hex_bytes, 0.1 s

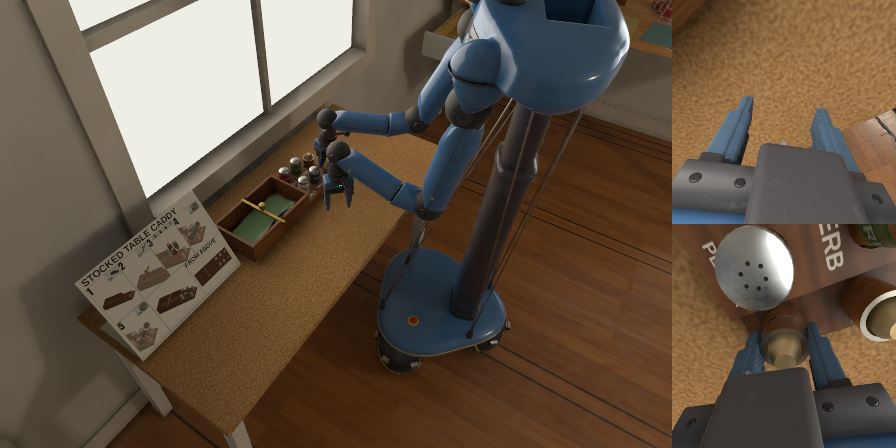R -22 1235 1427, 0 100 0, -72 0 69, 44. L 17 1167 1160, 0 100 0, 98 0 20, 62. Base. Camera 2050, 1 74 67, 100 -1 0

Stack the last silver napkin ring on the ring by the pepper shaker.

80080080080080080055E800800800800800800581800800800
